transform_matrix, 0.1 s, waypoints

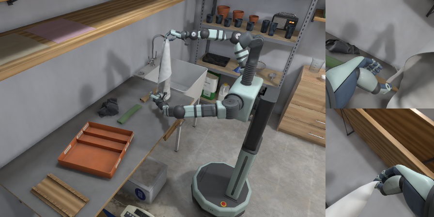R 675 -56 1407, 68 25 -69, 65 24 72, 0, tips 14 39 102, 19 46 104, 5 42 105, -10 40 102. L 694 43 995, 35 -92 -15, -93 -36 1, 45, tips 13 -11 105, 18 -69 105, 3 -69 106, -10 -70 102. Base. Camera -105 1323 2039, 39 -68 -62, -86 -52 3
right matrix: -0.353 0.646 0.677 0.675 0.936 0.245 0.254 -0.056 -0.001 0.723 -0.691 1.407; gripper: 0.000; thumb: 0.014 0.039 0.102; index: 0.019 0.046 0.104; middle: 0.005 0.042 0.105; ring: -0.010 0.040 0.102
left matrix: 0.065 -0.933 0.353 0.694 -0.136 -0.359 -0.923 0.043 0.989 0.012 -0.150 0.995; gripper: 0.045; thumb: 0.013 -0.011 0.105; index: 0.018 -0.069 0.105; middle: 0.003 -0.069 0.106; ring: -0.010 -0.070 0.102
base: 0.000 0.000 0.000

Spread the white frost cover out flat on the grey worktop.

right matrix: -0.354 0.649 0.673 0.675 0.935 0.243 0.257 -0.055 0.003 0.721 -0.693 1.407; thumb: 0.017 0.065 0.084; index: 0.016 0.030 0.096; middle: 0.004 0.030 0.099
left matrix: 0.066 -0.933 0.355 0.699 -0.137 -0.361 -0.923 0.033 0.988 0.013 -0.151 0.991; gripper: 0.035; thumb: 0.012 -0.015 0.104; index: 0.018 -0.066 0.105; middle: 0.003 -0.067 0.105; ring: -0.010 -0.068 0.102
